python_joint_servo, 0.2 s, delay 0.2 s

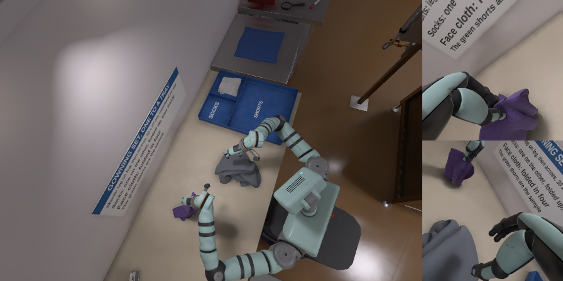R joints 101 52 -31 108 121 -124 83, 536 -80 181, 0 1 -100, 84 55 0, 52, tips 13 7 104, 18 72 106, 3 71 106. L joints 112 70 -64 99 111 -123 120, 625 234 137, 0 0 -100, -89 -46 0, 2, tips 14 -28 105, 18 -43 106, 4 -43 106. Torso joints 99. Base. Camera 390 227 1213, 27 -29 -92, -87 -49 -10
right.servo_j([1.761, 0.909, -0.548, 1.890, 2.116, -2.166, 1.445])
right.gripper.move(0.052)
right.move_thumb(0.013, 0.007, 0.104)
right.move_index(0.018, 0.072, 0.106)
right.move_middle(0.003, 0.071, 0.106)
left.servo_j([1.954, 1.215, -1.114, 1.735, 1.943, -2.140, 2.103])
left.gripper.move(0.002)
left.move_thumb(0.014, -0.028, 0.105)
left.move_index(0.018, -0.043, 0.106)
left.move_middle(0.004, -0.043, 0.106)
torso.move(0.099)
base.move(0.000, 0.000, 0.000)

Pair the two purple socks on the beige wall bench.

left.servo_j([1.933, 1.244, -1.156, 1.895, 1.951, -2.129, 2.240])
left.gripper.move(0.000)
left.move_thumb(0.020, -0.073, 0.077)
left.move_index(0.013, -0.013, 0.087)
left.move_middle(0.004, -0.027, 0.097)
